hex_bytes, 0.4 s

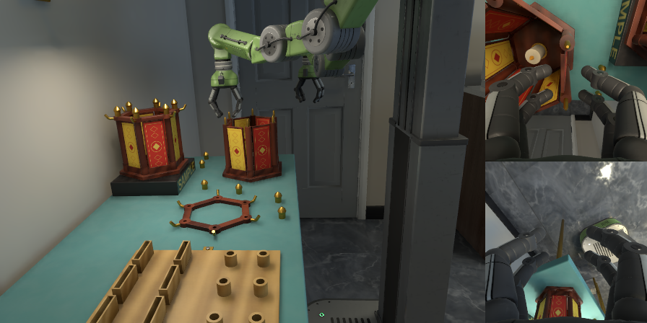R 280 263 1638, 0 100 0, 85 0 -52, 51, tips 18 -33 147, 18 33 147, -18 32 146, -18 -32 146. L -70 239 1297, 0 100 -1, -99 0 12, 36, tips 18 26 146, 18 -26 147, -18 -26 147, -18 26 147. Base. Camera 455, -2 31 95, 100 6 0

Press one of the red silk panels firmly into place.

8047FF8038008008009978008008008008008008008008008008008007FD8088668047E9803B76800800800800800800800800800800800800800800800
